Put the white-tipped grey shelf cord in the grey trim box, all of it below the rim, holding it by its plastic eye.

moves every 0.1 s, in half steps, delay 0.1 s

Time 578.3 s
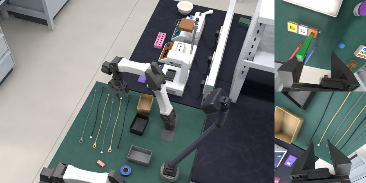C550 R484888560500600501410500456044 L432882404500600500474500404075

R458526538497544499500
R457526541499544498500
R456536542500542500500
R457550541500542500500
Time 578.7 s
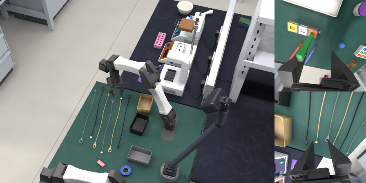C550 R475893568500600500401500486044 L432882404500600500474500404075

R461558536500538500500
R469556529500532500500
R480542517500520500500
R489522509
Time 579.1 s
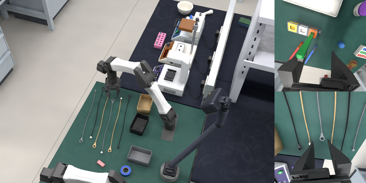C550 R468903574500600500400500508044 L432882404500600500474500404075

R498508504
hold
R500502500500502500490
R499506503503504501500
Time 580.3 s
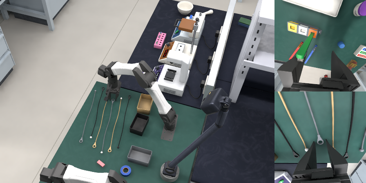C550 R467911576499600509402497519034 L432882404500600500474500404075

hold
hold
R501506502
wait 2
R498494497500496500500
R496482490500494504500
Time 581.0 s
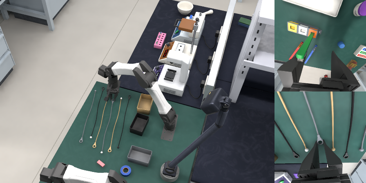C550 R467911576498600509402496520018 L432882404500600500474500404075

R497466483501488509500
R496454472502484515500
R493444459504478521500
R490438450504474526500
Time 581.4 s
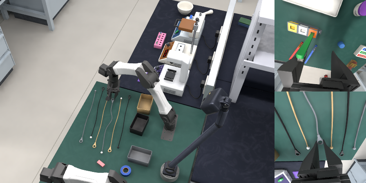C550 R467906573493599509401491513018 L432882403500600500474500404075

R486430440505470527500
R485424434505468527500
R483420428505468527500
R481418425505468527500
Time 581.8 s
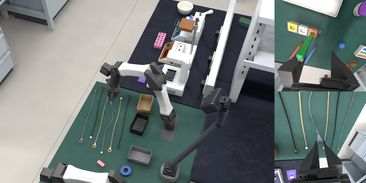C550 R464892561472596509404473493018 L432882404500600500474500404075

R477414418505466527500
R476414416504466528500
R475412412504466528500
R474410410504468528500
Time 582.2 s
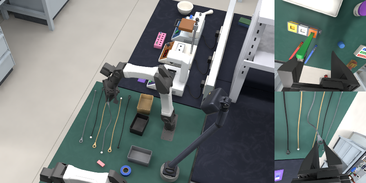C550 R460876546455589503414457472018 L432882404500600500474500404075

R473408408504468528500
R473408408504468528500
R473410408502468529500
R473412408502468529500
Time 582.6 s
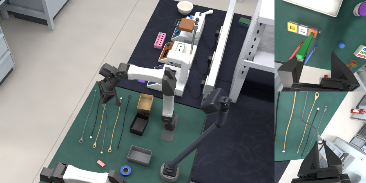C550 R455860529439579494430444455018 L432882404500600500474500403075

R473414404502468529500
R474414403503470531500
R479414402503470531500
R482412403503470531500
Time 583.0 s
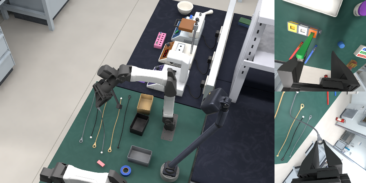C550 R450844512428567482452433443018 L432882404500600500474500403075

R489410403503472531500
R497414405500474531500
R505414410501474532500
R513414419504476533500
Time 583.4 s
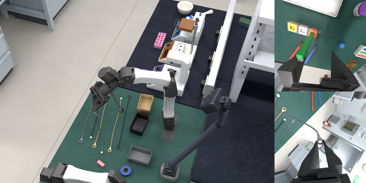C550 R449830496421554471473427437018 L432882404500600500474500403075

R525412430506478532500
R538414441508478528500
R553416453510480524500
R566422463514482519500
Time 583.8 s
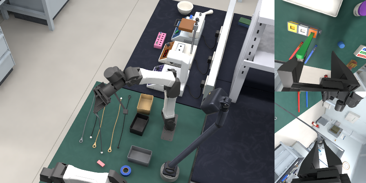C550 R454812481417538459501427432018 L432882404500600500474500403075

R582432469516482514500
R595444471516480511500
R608462470513478509500
R616478467511476507500
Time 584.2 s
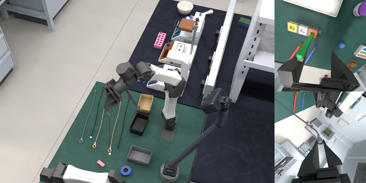C550 R470800475419534452516434426018 L432882404500600500474500403075

R616490467509476506500
R611496466509476506500
R600502468508476505500
R587504473508478505500
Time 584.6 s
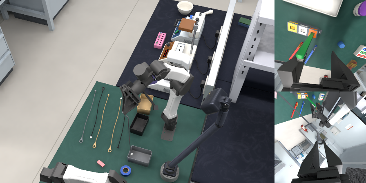C550 R491798469426534442530439426018 L432882404500600500474500403075

R574506479505482504500
R561508485504484502500
R550510490503488501500
R541508493500492500500
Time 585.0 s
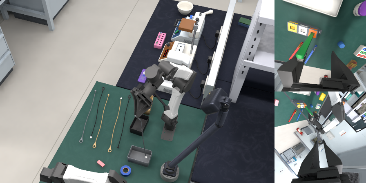C550 R503799465432534435539442428018 L432882404500600500474500403075

R526506496
hold
hold
hold
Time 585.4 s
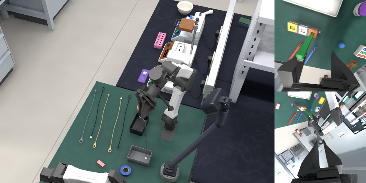C550 R508800464434535433541442430018 L432882404500600500474500403075

hold
hold
hold
hold
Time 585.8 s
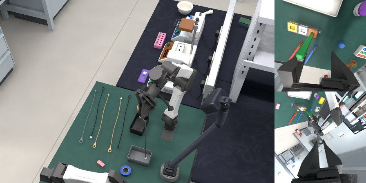C550 R508800464435535433541442430018 L432882404500600500474500403075

hold
hold
hold
hold
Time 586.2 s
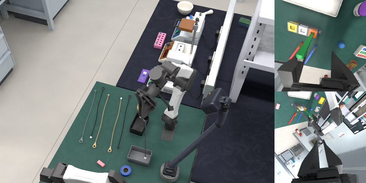C550 R508800464435535433541442430018 L432882404500600500474500403075

hold
hold
hold
hold
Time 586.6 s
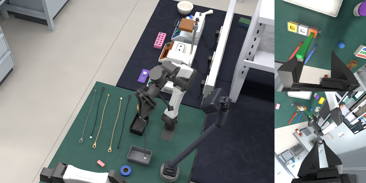C550 R508800464435535433541442430018 L432882404500600500474500403075

hold
hold
hold
hold
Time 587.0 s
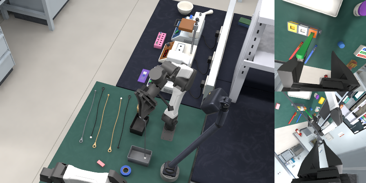C550 R508800464435535433541442430018 L432882404500600500474500403075

hold
hold
hold
hold
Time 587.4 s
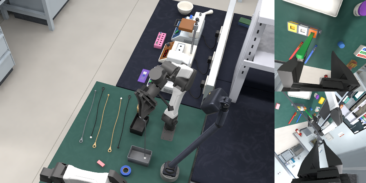C550 R508800464435535433541442430018 L432882404500600500474500403075

hold
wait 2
R512518504504500495500
R525540506507500489500
R526554500511502484500
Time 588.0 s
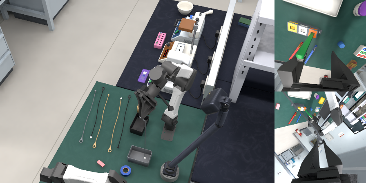C550 R509801465435536433541442430018 L432882404500600500474500403075

R518554491511502484500
R504554491510502486500
R487556499510502489500
R457554506511502491500
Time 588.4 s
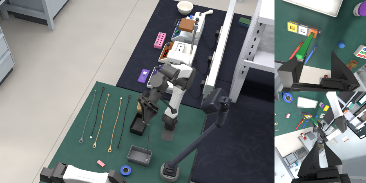C550 R513811464439546436535443425018 L432882404500600500475500403075

R426548514510502489500
R405544517509502487500
R396542523508504486500
R408544522508506486500
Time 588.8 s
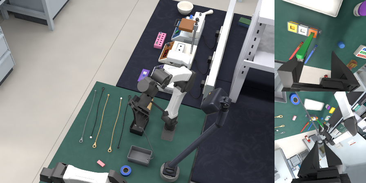C550 R501820466441555440530446421018 L432882404500600500475500403075

R424544522507508484500
R450546522507508484500
R470548524507508481500
R491554527507510481500
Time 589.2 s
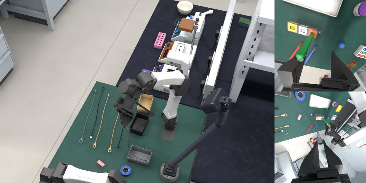C550 R487829469445563445521447418018 L432882404500600500474500403075

R506558532508510479500
R521562534508512479500
R533562534508512479500
R545564526508514479500
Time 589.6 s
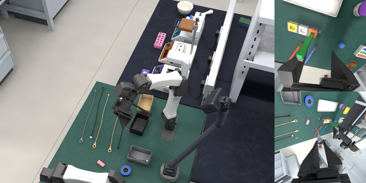C550 R487839475450572452509449414018 L432882403500600500475500403075

R555566515508514476500
R560566505508516476500
R564564493509516478500
R565566483511518479500
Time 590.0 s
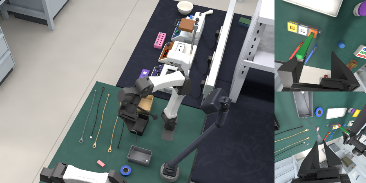C550 R496851478457581460494454412018 L432882404500600500474500403075

R561568473512518481500
R548570463514520484500
R530570453516520488500
R501570450518522491500
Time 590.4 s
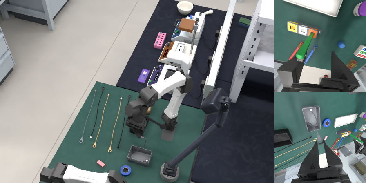C550 R507863473464589471478462410018 L432882404500600500475500403075

R477572456518522491500
R454574472519524493500
R441574492521524492500
R440574509522524493500
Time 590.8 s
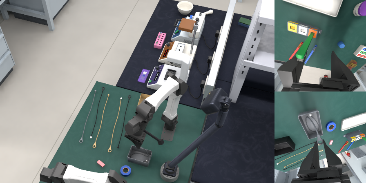C550 R505877466467593487464474410018 L432882404500600499434499425075

R452574518521522496500
R481572519521524496500
R510572515519524497500
R524568508513522499500
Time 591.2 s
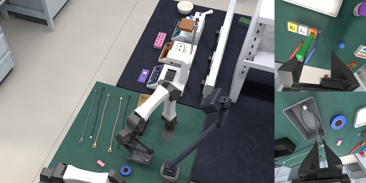C550 R497890468470595504450488414018 L432882403500600500474500403075

R526566500504518500500
R517558497
R508550497
R502532499
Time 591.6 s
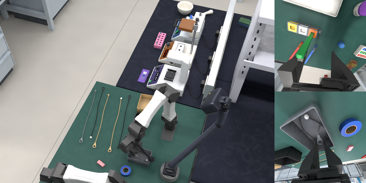C550 R501902468472595513440493420018 L432882404500600500471500404075

hold
hold
R498502501
hold
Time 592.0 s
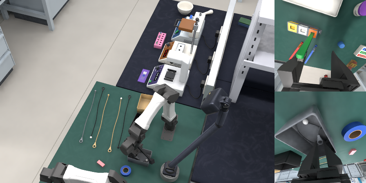C550 R501906468472595512440493420018 L432882404500600500475500403075

R500502500501500502510
hold
hold
hold
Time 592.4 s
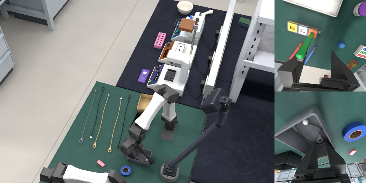C550 R501906468472595513440493420028 L432882404500600500475500403075

R498490501
R498472501
R500446500
R500420500498498501500
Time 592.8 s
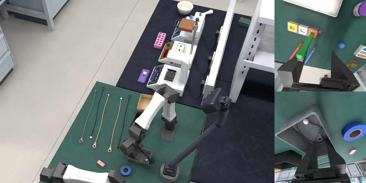C550 R501905468472595513440493420028 L432882404500600500475500403075

R500402500497494499540
R504396500494490499540
R504406500493488500538
R503424501494490499500
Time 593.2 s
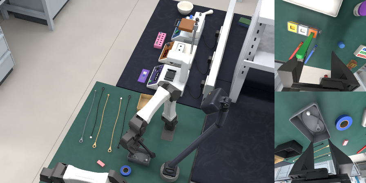C550 R501888468471595510443491419059 L432882404500600500477500403075

R501448502497494499500
hold
hold
R502498499
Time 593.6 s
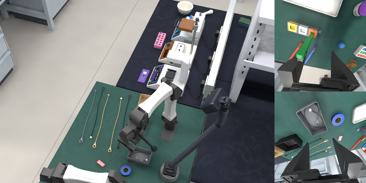C550 R501878468471595507446489416075 L432882404500600500475500403075

hold
hold
hold
hold
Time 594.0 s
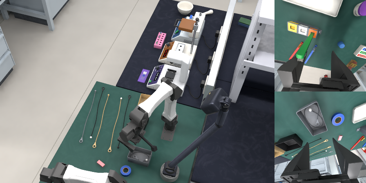C550 R501878468471595506446489416075 L432882404500600500476500403075

hold
hold
hold
hold
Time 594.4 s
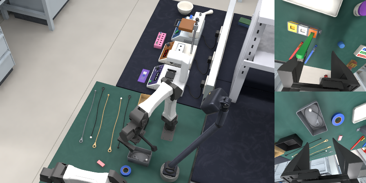C550 R501878468471595506446489416075 L432882404500600500476500403075

hold
hold
hold
hold
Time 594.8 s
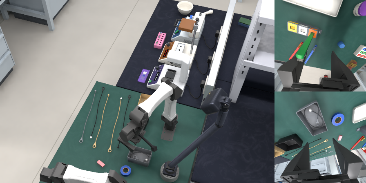C550 R501878468471595506446489416075 L432882404500600500476500403075

hold
hold
hold
hold
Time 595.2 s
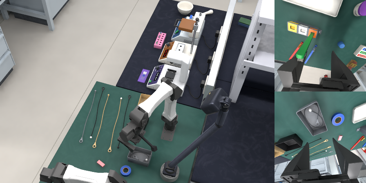C550 R501878468471595506446489416075 L432882404500600500476500403075

done
